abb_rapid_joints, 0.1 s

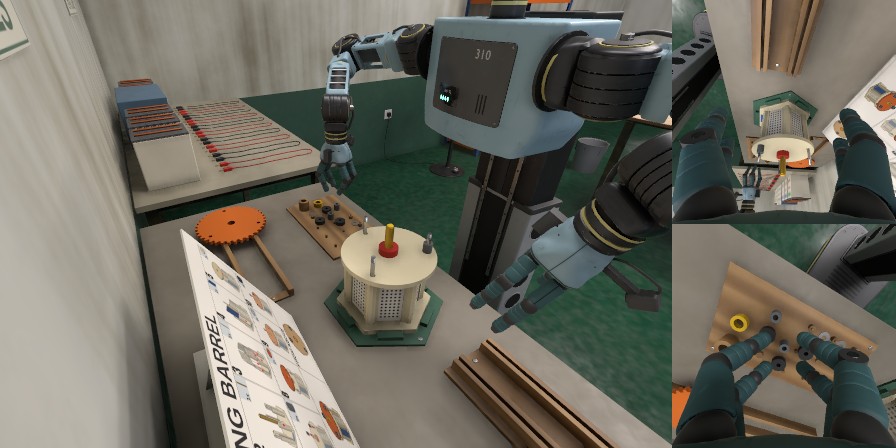R joints 63 82 -92 140 -116 74 118, 290 -257 101, 1 1 -100, -57 82 0, 26, tips 19 -21 131, 19 21 131, -19 22 131, -19 -21 131. L joints 84 119 -94 137 -73 68 28, 283 335 207, 12 -41 -91, 96 28 0, 112, tips 19 66 131, 19 -66 131, -19 -66 131, -19 66 131. Torso joints 736. Base. Camera 648 552 538, -34 -77 -54, -91 41 -1
T_ROB_R: MoveAbsJ [63.0,81.8,-92.4,140.4,-115.8,74.4,117.6], vmax, fine, tool0;
T_ROB_R: g_MoveTo 25.7;
T_ROB_R: Set_thumb [18.6,-20.8,131.0];
T_ROB_R: Set_index [18.6,21.1,131.1];
T_ROB_R: Set_middle [-18.6,21.6,131.1];
T_ROB_R: Set_ring [-18.6,-21.3,131.4];
T_ROB_L: MoveAbsJ [83.9,119.4,-94.0,137.0,-72.7,68.2,28.3], vmax, fine, tool0;
T_ROB_L: g_MoveTo 111.7;
T_ROB_L: Set_thumb [18.6,66.1,131.1];
T_ROB_L: Set_index [18.6,-66.1,131.2];
T_ROB_L: Set_middle [-18.6,-66.3,131.2];
T_ROB_L: Set_ring [-18.6,66.0,131.0];
Set_torso [736.0];
Set_base [0.0,0.0,0.0];

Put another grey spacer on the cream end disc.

T_ROB_R: MoveAbsJ [57.9,87.6,-96.0,138.7,-121.6,67.1,118.0], vmax, fine, tool0;
T_ROB_R: g_MoveTo 25.8;
T_ROB_R: Set_thumb [18.6,-20.7,131.0];
T_ROB_R: Set_index [18.6,21.2,131.0];
T_ROB_R: Set_middle [-18.6,21.8,131.3];
T_ROB_R: Set_ring [-18.6,-22.0,131.3];
T_ROB_L: MoveAbsJ [83.9,119.4,-94.0,137.0,-72.8,68.2,28.4], vmax, fine, tool0;
T_ROB_L: Set_thumb [18.5,66.5,130.7];
T_ROB_L: Set_index [18.6,-65.3,130.4];
T_ROB_L: Set_middle [-18.6,-65.9,131.4];
T_ROB_L: Set_ring [-18.6,65.3,130.8];
Set_base [-0.1,0.0,0.0];
